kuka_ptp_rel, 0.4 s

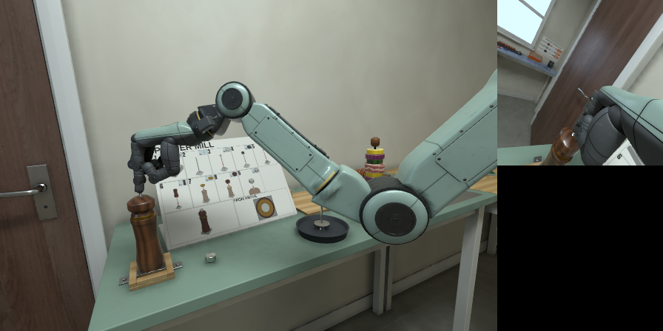R joints -4 35 98 13 -73 -3, 808 130 202, 37 20 -91, 89 19 41, 0, tips 27 52 97, 23 57 149, 8 53 90, -13 49 80. Torso joints 588. Base. Camera 404 488 325, 40 -90 -19, -92 -39 -6

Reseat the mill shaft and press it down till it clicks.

PTP_REL {A1 -0.02, A2 0.46, A3 0.84, A4 -0.09, A5 -1.19, A6 0.29}
SET_index({index_x -0.1, index_y -1.5, index_z -0.7})
